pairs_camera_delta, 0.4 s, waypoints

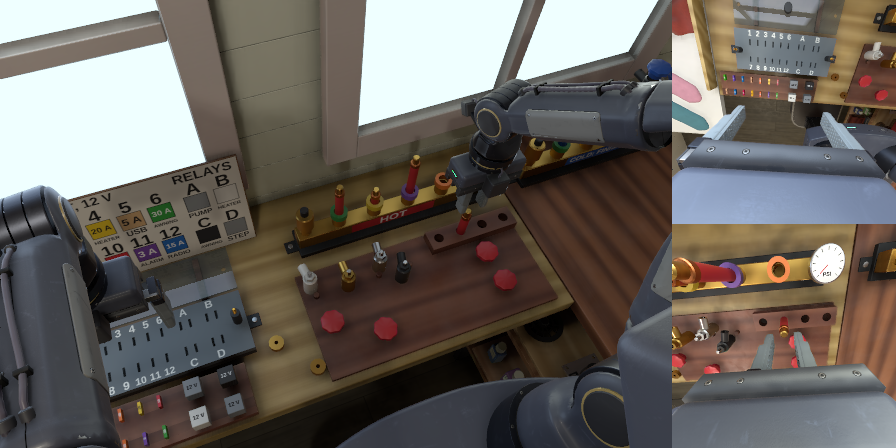R 234 -38 932, -1 53 85, 94 -29 19, 28. L -257 128 632, -1 53 85, 94 -29 19, 110. Base. Camera 884, 1 -53 -85

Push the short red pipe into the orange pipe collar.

R: position x=+1 y=+14 z=+22 rotation rx=+0.0 ry=+0.1 rz=+0.0 | L: position x=+0 y=+0 z=+0 rotation rx=+0.1 ry=+0.0 rz=+0.0 | base forward=+0 left=+0 turn_left=+0.0
